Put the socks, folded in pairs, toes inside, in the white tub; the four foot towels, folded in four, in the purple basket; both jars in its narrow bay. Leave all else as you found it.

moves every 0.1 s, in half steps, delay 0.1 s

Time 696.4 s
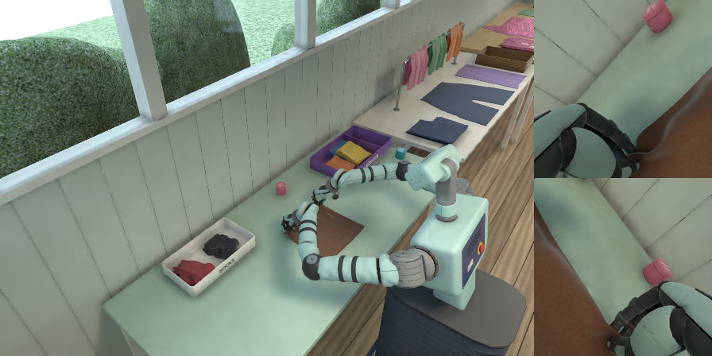C536 R548810616497600502412496547002t513534603i518548605m504549605e645766614 L511810572497600502576504436001t513466603i518452605m504452604e529768481

L499504502
hold
hold
R498502501 L498502501
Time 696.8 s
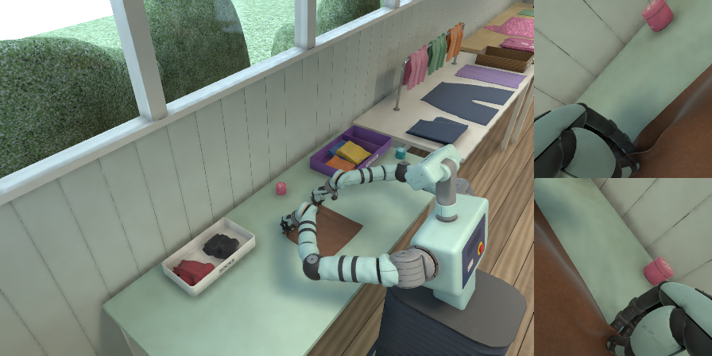C536 R547811617496600502412495547002t513534603i518548605m504549605e644767614 L510811573496600503576505436001t513466603i518452605m504452604e530769482

R497504503501500502500 L496504501t501486495
R497504503 L499504502t501487495
L499502502
R498500501t501509497i499493498m500497499 L498500501t501492497i500506498m500501500
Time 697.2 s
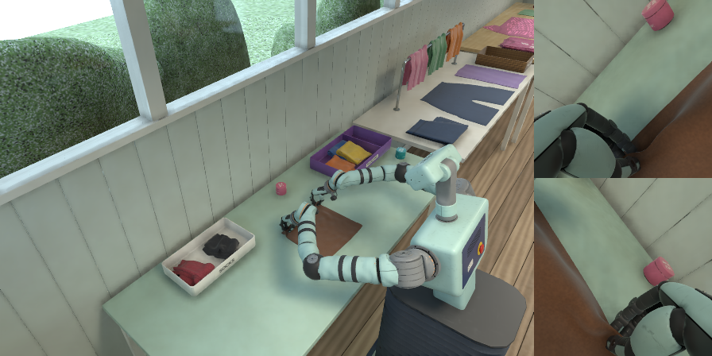C536 R546812617495600502412495547002t513534603i518548605m504549605e643767613 L510812574496600503576505436001t513466603i518452605m504452604e530769482

Rt501500500i499499500m500501500 L498500501t500500499i500501499m500498500
R498500501t500488501i500509500m500508500 Lt499512501i500492500m500491501
Rt500493501i500503500m500502500 L500500500t499507501i500497500m500497501
R501500502t500488501i500508500m500506500 L498500501t499512501i500492501m500493501
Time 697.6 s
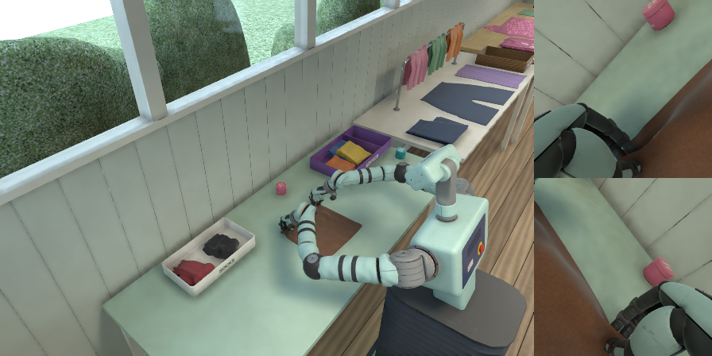C536 R546812618495600502412495547011t513529604i518552605m504553605e643767613 L509812574496600503576505436011t513471604i518448605m504447605e530769483

R501500502i500503500m500502500 L499498502t500505500i500497500m500498500
R498500501t500486500i500507500m500508500 L501498502t500508500i500492500m500492500
R498500501t500491500i500501500m500502500 L500498500t500501500i500498500m500498500
R500498500t501488500i500506500m500506500 L498498501t500506500i500494500m500494500
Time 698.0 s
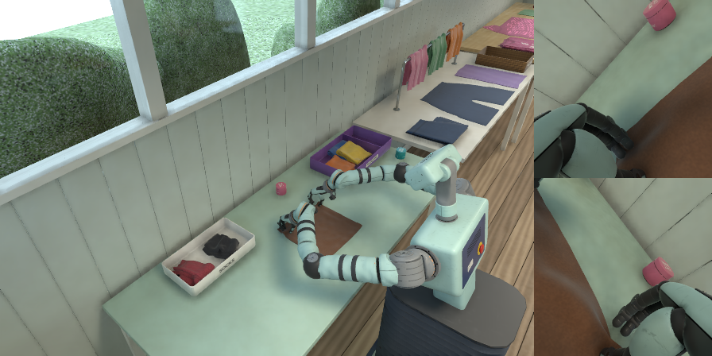C536 R545812618495600502412495547027t512519604i518558605m504558605e642767613 L508812575496600503576505436025t512479604i518442605m504442605e530769483

R500496500i500503500m500503500 L500496500t500502500i500498500m500498500
R502484499t501488499i500509500m500508500 L502482499t500508500i500493500m500493500
R501466498t500499500i500504500m500504500 L501466498t500502500i500498500m500498500
R503448497t499498500i500508500m500508500 L503450497t500507500i500493500m500493500
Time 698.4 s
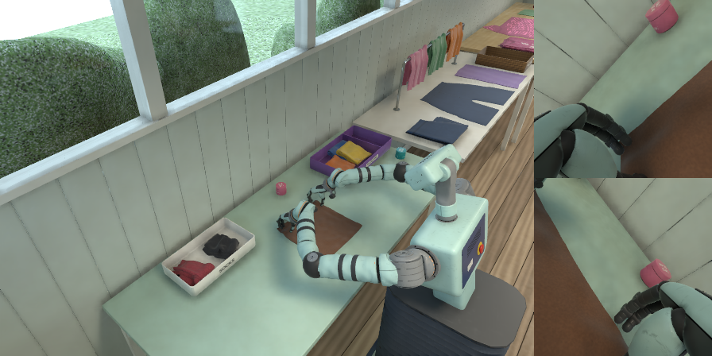C536 R545810619495600502412495547041t513509604i518563605m504563605e642766613 L508810575496600503576505436032t512483604i518438605m503438605e530768483

R505440497i500506500m500506500 L503440497t500507500i500493500m500493500
R503460497 L503460497
hold
hold
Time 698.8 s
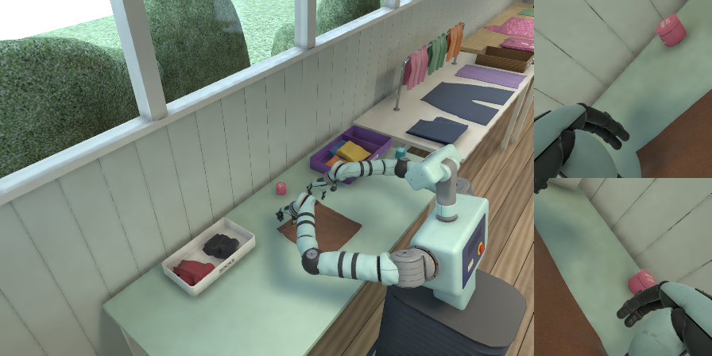C536 R546799618495600502412494547051t512507604i518571605m504571605e642761614 L509799575496600504576505436049t512491604i518430605m503430605e529763483

hold
hold
L501498498
hold
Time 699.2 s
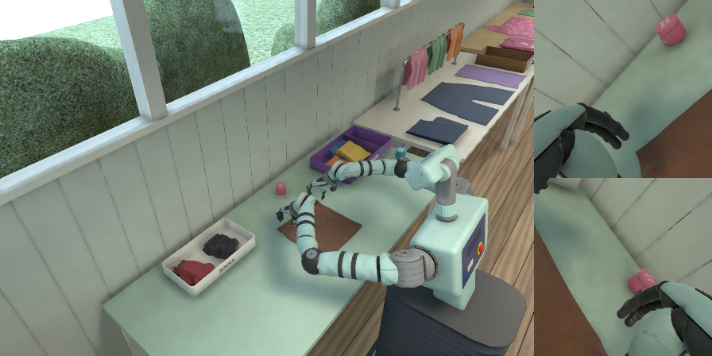C536 R546799618495600502412495547051t512507604i518571605m504571605e642761614 L508799575496600503576505436050t512492604i518429605m503429605e529763483

hold
hold
R513492486500490500500 L502492499500512500500
R526484474500480500500 L504486499500524500500
R532482471500476500500 L506484498500528500500
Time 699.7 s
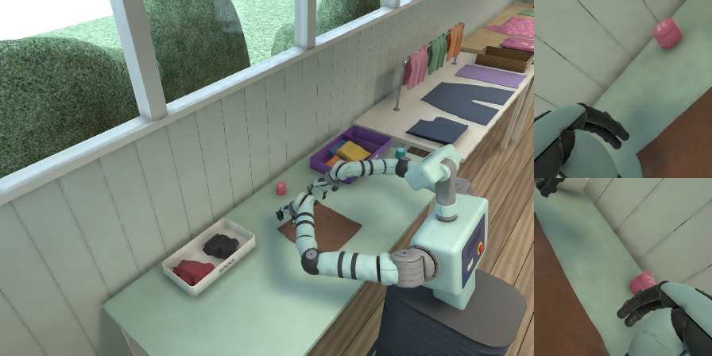C536 R547798617495600502410494542051t512507604i518571605m504571605e644761615 L508798575496600504572505431050t512492604i518429605m503429605e529763483

R530482472500476500500 L508486500500530500500
R527484470500476500500 L508486500500530500500
R527486468499474498500 L508488500500528500500
R529486468499474498500 L509488502502528499500
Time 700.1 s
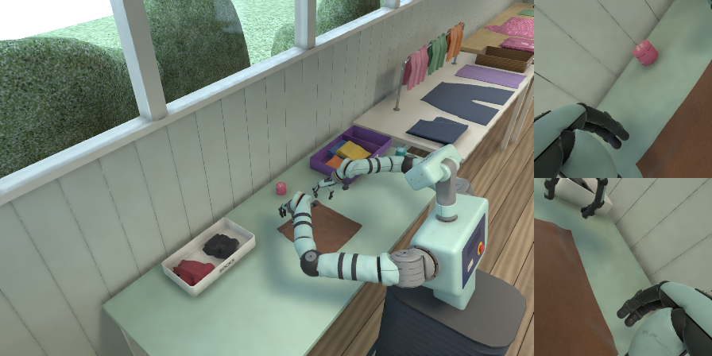C536 R554795610494600502403494525051t512507604i518571605m504571605e650760618 L510795575497600504555505416050t512492604i518429605m503429605e528762480

R529486468498476501500 L511488503502530499500
R526488466498476501500 L513490503500528500500
R526492466499476498500 L513492503500528500500
R526494464499474498500 L514494505500528500500
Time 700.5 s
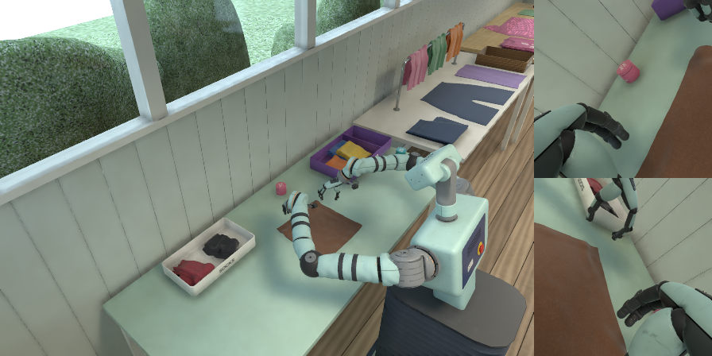C536 R559792603494600501400494506051t512507604i518571605m504571605e655759620 L512793576498600505535505406050t512492604i518429605m503429605e527762479

R524494465498474501500 L514494505500528500500
R524494467498476501500 L514494505500530500500
R526496464499476498500 L513498503500530500500
R525500462499474498500 L513500503500528500500
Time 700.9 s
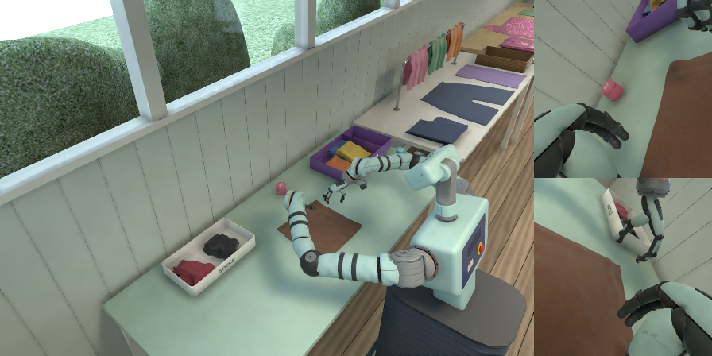C536 R565791596494600500401494487051t512507604i518571605m504571605e659758621 L515792577499600505512505401050t512492604i518429605m503429605e528762480

R523502463500474500500 L516500504500528500500
R521500461500476500500 L519498508499528498500
R520500458500476500500 L519500508500528500500
R519500456498474499500 L521500509500528500500
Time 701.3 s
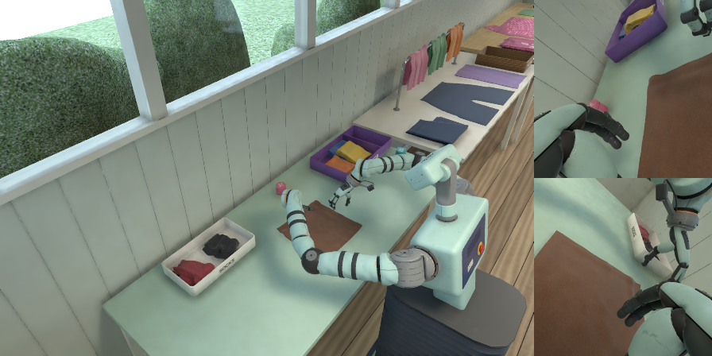C536 R570791587495600499405495468051t512507604i518571605m504571605e661759621 L518791579500600505490505401050t512492604i518429605m503429605e529763483

R517502454498474499500 L521500509500528500500
R515502453500474500500 L523502510500528500500
R514502451500474500500 L523502510500528500500
R514502449500474500500 L526500512500528500500
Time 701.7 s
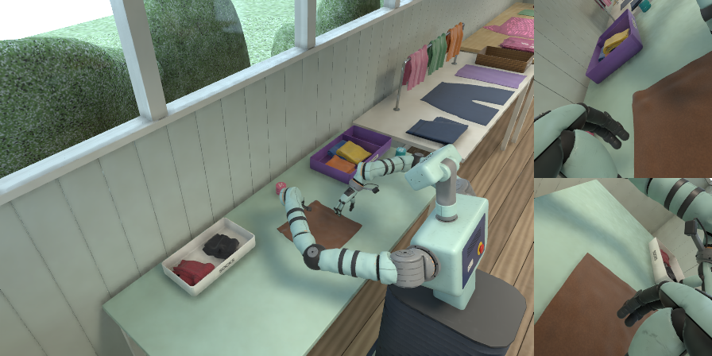C536 R573791577495600498414495450051t512507604i518571605m504571605e660760621 L523792581502600505469505405050t512492604i518429605m503429605e531763488

R514504449500474500500 L528500511500528500500
R511506447500474500500 L528502511500528500500
R511506446499474498500 L528504513500530500500
R510508444499474498500 L529504515500530500500
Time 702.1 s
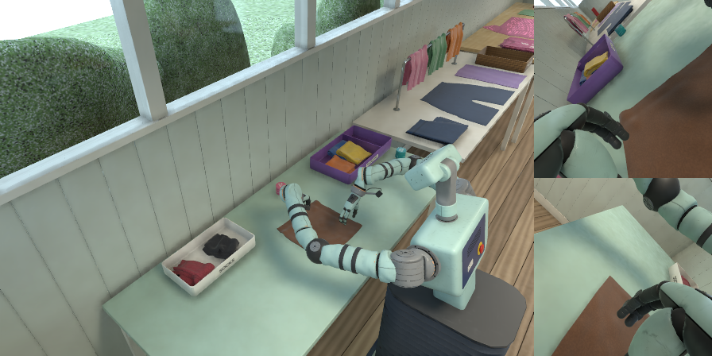C536 R576792565496600497426495433051t512507604i518571605m504571605e656762619 L529792584503600504448505415050t512492604i518429605m503429605e534763495

R509508448498476501500 L528504513500526500500
R506504469498486501500 L519500508500516500500
R503500489500496500500
R501500498
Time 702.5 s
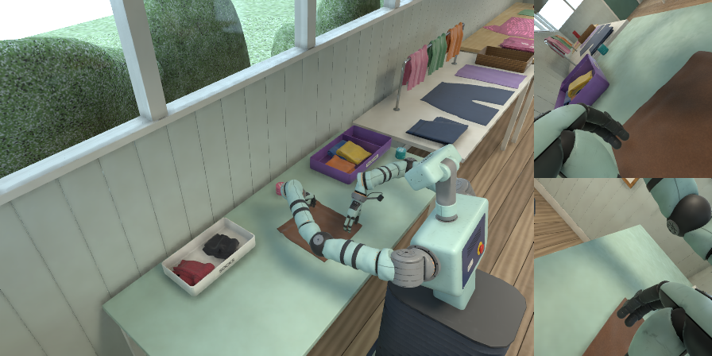C536 R577793557497600496436495424051t512507604i518571605m504571605e651764617 L534793587504600504435505424050t512492604i518429605m503429605e538762502

hold
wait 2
L499502498
R500500500
L502502499
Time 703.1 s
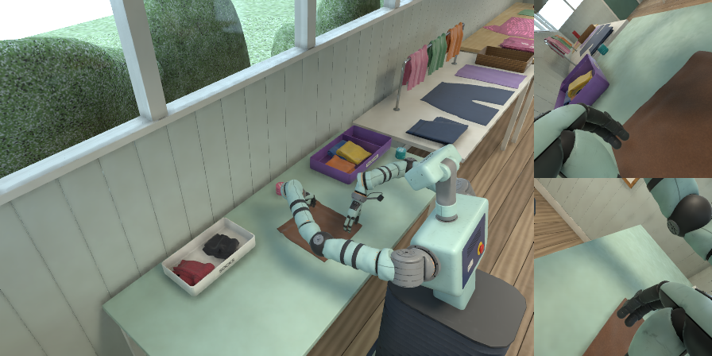C536 R577793557497600496436495424051t512507604i518571605m504571605e651764617 L533793587504600504435505424050t512492604i518429605m503429605e538762502

hold
hold
hold
B504500501
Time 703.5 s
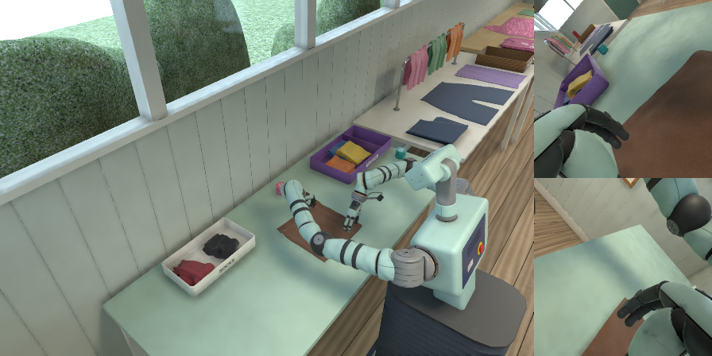C536 R577793557497600496436495424051t512507604i518571605m504571605e651764617 L533793587504600504435505424050t512492604i518429605m503429605e538762502

B513500503
L498502501 B522500505
B523500505
B514500503
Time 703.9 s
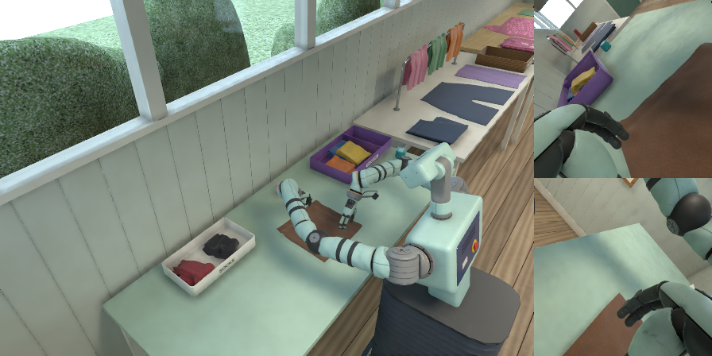C536 R571793561497600496436495423051t512507604i518571605m504571605e646764621 L527793590504600504436505423050t512492604i518429605m503429605e534762505

hold
hold
hold
hold
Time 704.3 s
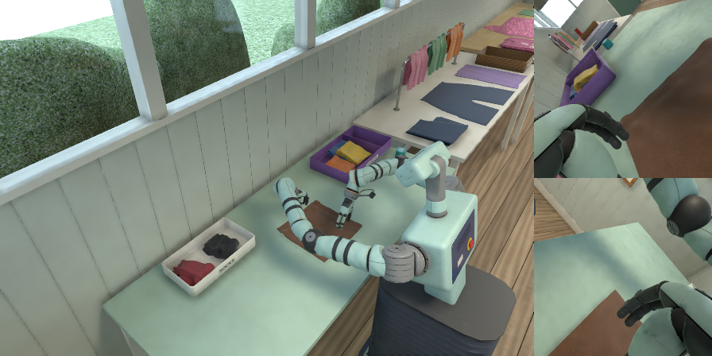C536 R570793561496600496437495423051t512507604i518571605m504571605e642764623 L526792591503600504436505423050t512492604i518429605m503429605e531762506

hold
hold
hold
hold
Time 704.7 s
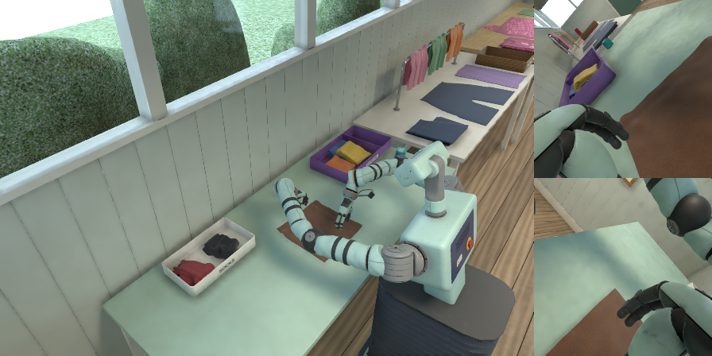C536 R569793562497600496437495423051t512507604i518571605m504571605e642764623 L525793591504600504436505423050t512492604i518429605m503429605e531762506

hold
R496516499500504500500 L502516508500504500500
R491532496500506500500m500501500 L506532517500506500500t500501500i500499500m500499500
R489538497500508500500 L507538521501508502500
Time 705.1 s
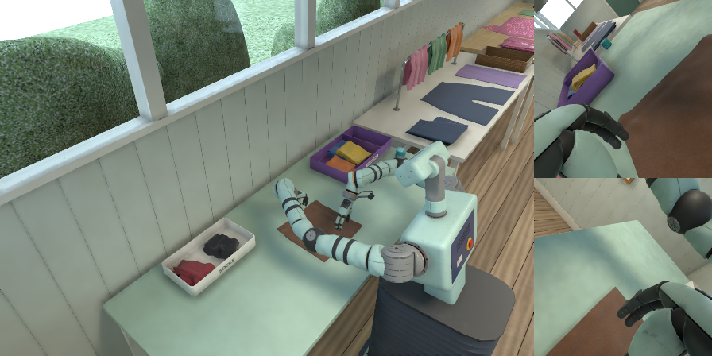C536 R568796562497600496435495424051t512507604i518571605m504571605e642765623 L525796592504600504435505424050t512492604i518429605m503429605e532762508

R489538497500508500500i500501500 L505536519501508502500
R488536495501508502500 L505536519501508502500m500499500
R488536495501508502500 L506536517501506502500
R493532498 L505530511
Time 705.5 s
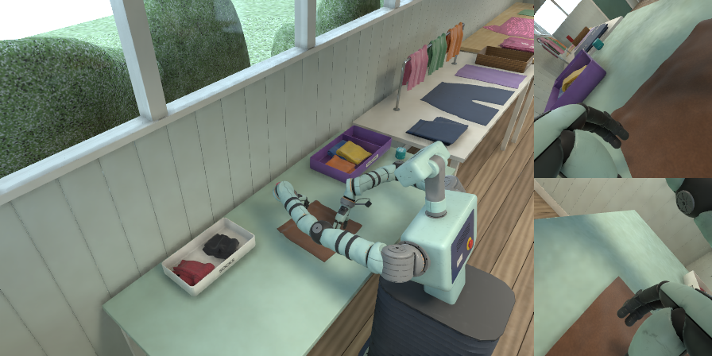C536 R565804561497600496431495428052t512507604i518572605m504572605e641770621 L526804597504600503430505428052t512493604i518429605m503428605e540761516

R499524498 L502524501
R501522498 L501522498
R501522498 L501522498
R502524499 L503522497500502500500
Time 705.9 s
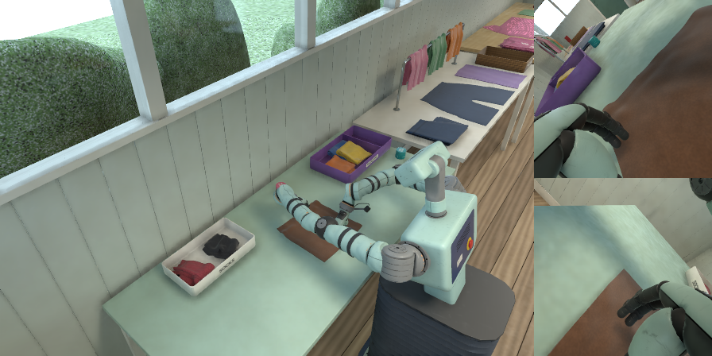C536 R565810561496600496430495429052t512507604i518572605m504572605e642774620 L526810598504600504430505429052t512493604i518429605m503428605e545760521

R502522499 L505520495e506508500
R502512499 L505512495t501501500e494514491
Le497508495
Rt501499501
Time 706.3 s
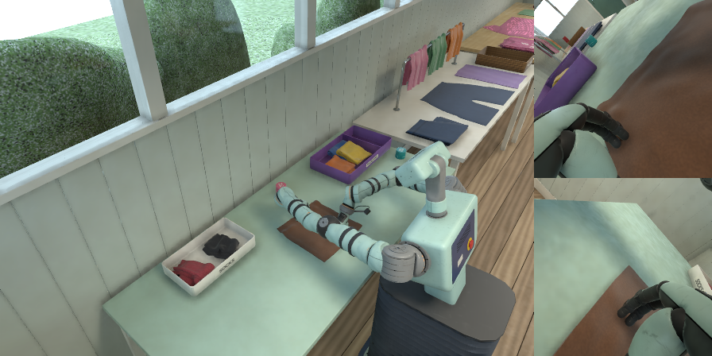C536 R565812561496600497430495429052t512507604i518572605m504572605e642776619 L527812598503600504429505429052t510493604i518429605m503428605e546760522

Lt503501501
R500508500t501501501i500498500m500498500 Lt503498501i500502500m500503500e499504498
Rt501507500i500496500 L499508498t503493500i500504500e507498504
Rt502515499i500491500m500496500 Lt503486499i500509500m500504499e511494510
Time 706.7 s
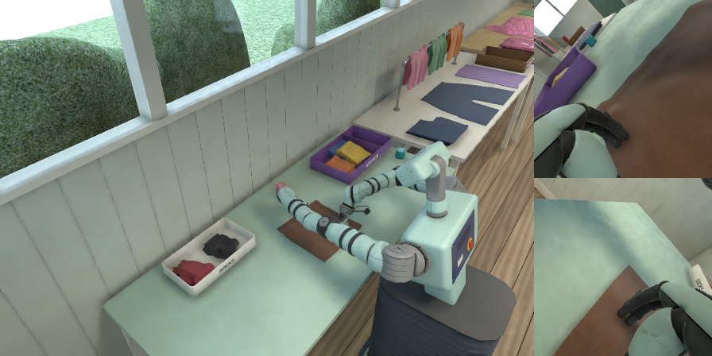C536 R565812561496600497430495429051t512507605i518571605m504571605e642776619 L527812598503600503429504429051t511493604i518429605m503429605e546760522

Rt502520497i500489499m500495499 Lt503480498i499512499m500506499
Rt502520497i500490499m500494499 Lt503481498i499511499m500506499
Ri500492499m500493500 Lt502486498i500508499m500506500
Rt501505499i500496499m500495500 L501506498t501494499m500505500
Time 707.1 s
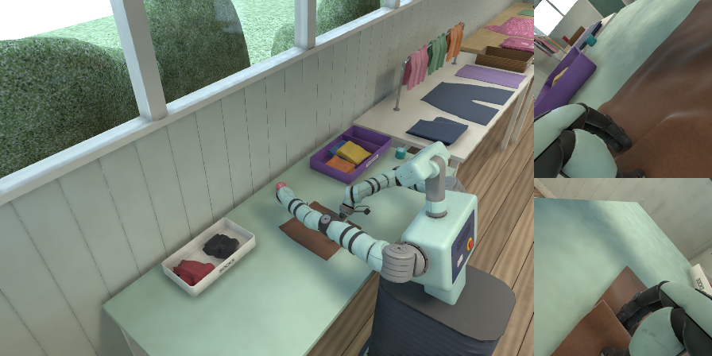C536 R565813561497600497430495429026t513524602i518560605m504565604e642776619 L527813598503600503429505429026t513476603i517441605m504435604e548759524

Rt500499501i500498500m500496500 Lt500500501i500502500
Lt500503501m500503500
Rt499496502i500501501
Rt499495502m500500501 Lt499504501i500499500m500501500
Rt499492502i500504501m500502501 Lt499508502i500496501m500498501
Rt499488502i500506501m500503501 L501506496t499511502i500493501m500496501e504500499
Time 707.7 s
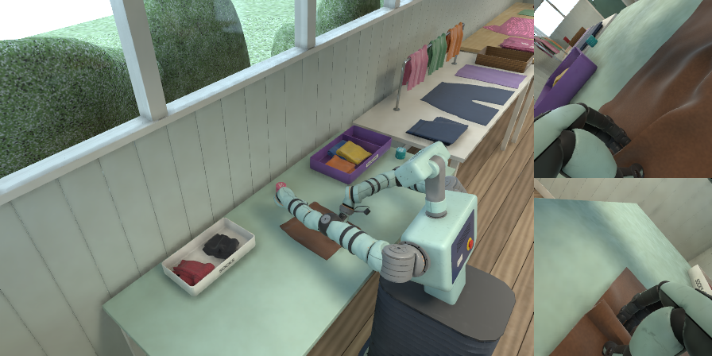C536 R565813561496600496430494429020t513527603i518558605m504561605e642777619 L527813598504600504429505429020t513474603i517443604m504440604e548759524

Rt500487501i500506500m500504500 Lt499512502i500493501m500495501e504500501
Rt500487501i500505500m500504500 Lt500513501i501494500
Rt500488501i500504500 Lt500513501i501495500m500496501
Rt500488501 Lt500513501
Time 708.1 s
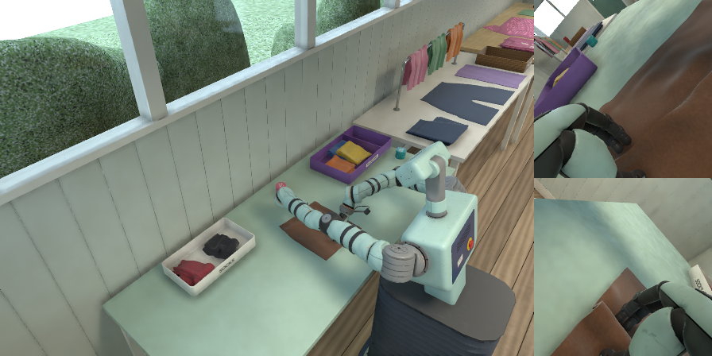C536 R565813561496600496430494429033t513519603i518564605m504565605e642777619 L527813598503600504430505429032t513480604i518436605m504436605e548759524

Rt500489501i500502500 Lt500512501
Rt500498501i500499500 Lt500500501i500501500m500501500
Rt501507500i500494500m500498500 Lt501490499i499507499m500504499e494508491
Rt501515498i500490499m500495500 Lt501483497i499511498m500506498
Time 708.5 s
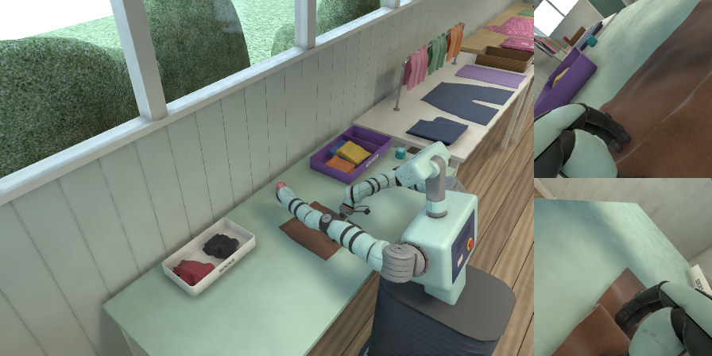C536 R565813561496600496430495429037t512516604i518566605m504565605e642776619 L527812598503600504430505429037t512484604i518434605m503435606e548758525

Rt502518496i500489498m500494499 Lt502482496i499511498m500506498
Rt502517496i500490498m500494499 Lt502485497i500508499m500505499
Ri500493498m500495499 Li500506499m500505500
Rt500502500i500497499 Lt500498500i500503500e502500499
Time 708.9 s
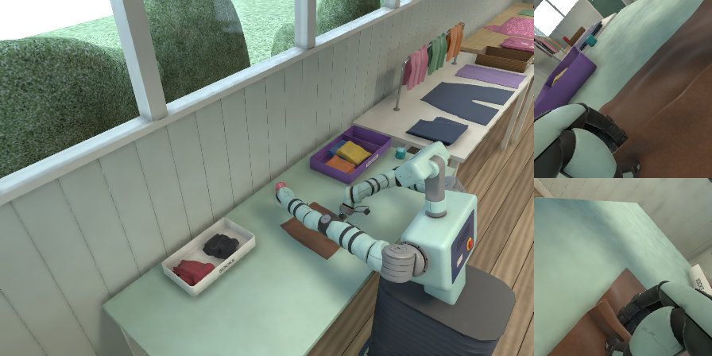C536 R565813561496600496430495429011t514533601i518554604m504559604e642777619 L527813598503600504429505429011t514467601i517445604m504442603e548759524

Rt499497502i500499501m500499501 L501504496500498500500t499502502i500501501m500502501
Rt499496502i500501501 Lt499504502i500499501e502500499
Rt499495502 Lt499505502
hold
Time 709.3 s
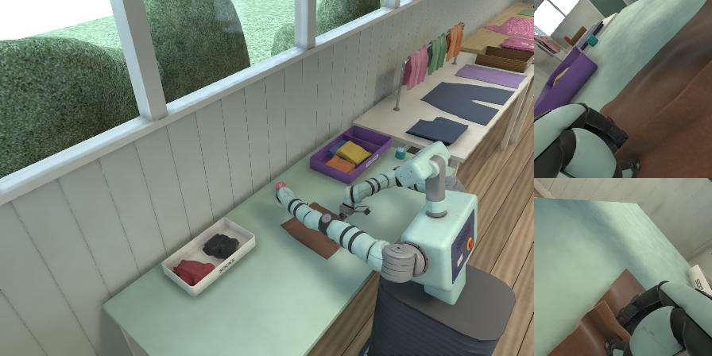C536 R565813561496600496430494429012t514531602i518554604m504557605e643777619 L527813598504600504430505429009t514467602i517446604m504444604e548759524

Rt499494502i500502501 Lt499507502i500498501m500500501e508498506
Rt499491502i500503501 Lt499510502i500497501m500499501
Rt499491502i500503501 Lt499511502i500496501m500498501
Rt499490502i500503501 Lt499511502
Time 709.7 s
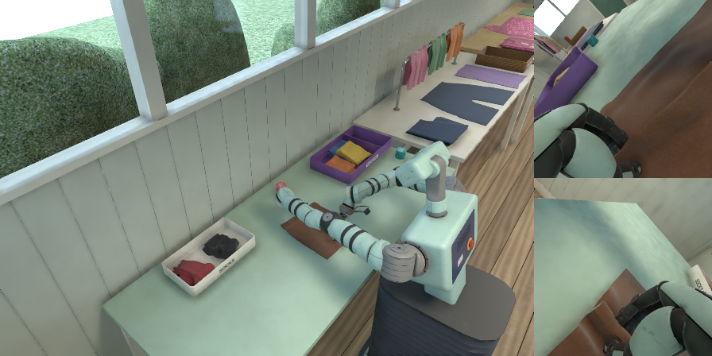C536 R565813561496600496430494429015t513528603i518555605m504557605e643776619 L527813598503600504430505429014t513471603i517445605m504444605e549758525

Rt499490502i500503501m500501501 Lt500511502i501496501
Rt500497501i501500500 Lt500502501i500501500m500500501
Rt501504499i500495499m500498500 Lt501493499i500506499m500502500
Rt501511497i500491497m500496498 Lt502487496i500510497m500505498
Rt501513496i499490497m500495498 Lt502485495i500510497m500505498
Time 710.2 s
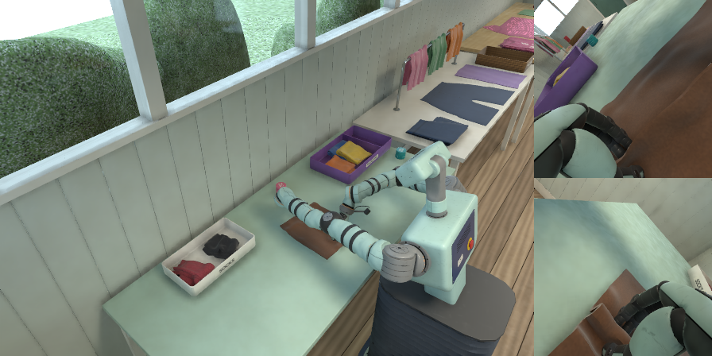C536 R565813561496600496430494429018t513526604i518556605m504557605e642776619 L527813598503600504430505429017t513474604i517444605m504444605e549758525

Rt501512496i499492497 Lt501488496i500508498m500505499e489510490
Rm500497500 Le483514484
Rt501508497i500493498 L503506495
Rt501508497m500497499 Lt501491497i499507498m500503500
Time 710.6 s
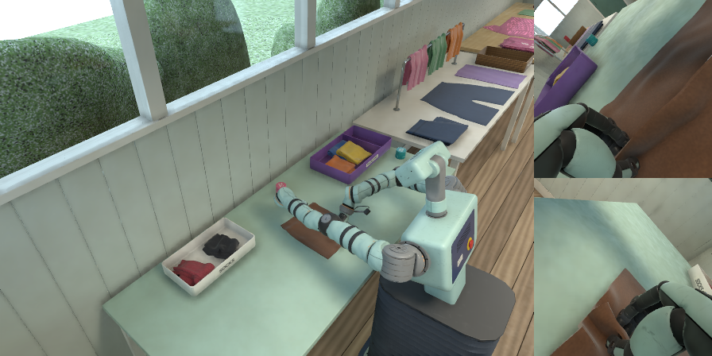C536 R565813561496600496430494429006t514534602i517550604m504554604e643777619 L527813598503600504430505429004t514466602i518450604m503448604e547759523

Rt501509497i500493498m500497499 Lt500494498i499505499m500502500
Rm500496499 Lt501491497i500507498m500503499
Ri500493498 Lt501490496i500508497e519490516
Rt500509497i500492498 Lm500503499
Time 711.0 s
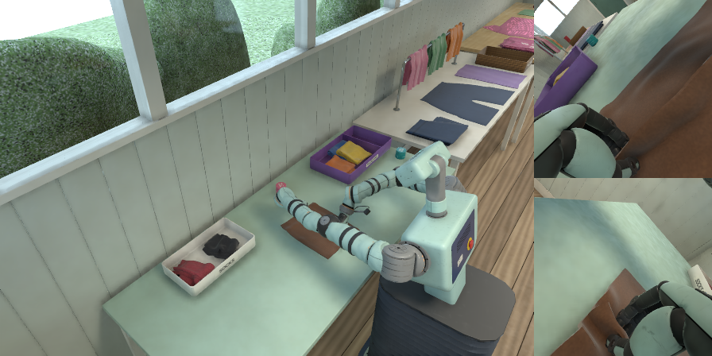C536 R565813561496600496430494429005t514534602i518550604m503554604e643777619 L527813598503600504430505429003t513466602i517450604m503449604e547760523

R502506499t500510497m500496499 Le497506497
Le484512488
Rt500510496i499491497m500495499
Rt500511496 L501506496t501490496e511498510
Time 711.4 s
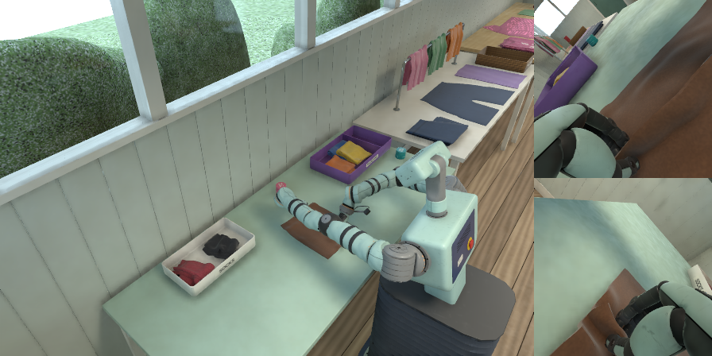C536 R565813561496600496430494429005t514534602i518550604m503553604e643776619 L527813598503600504430505429003t514465602i518450604m503450604e547759523

Le518496514
L501506498
hold
hold
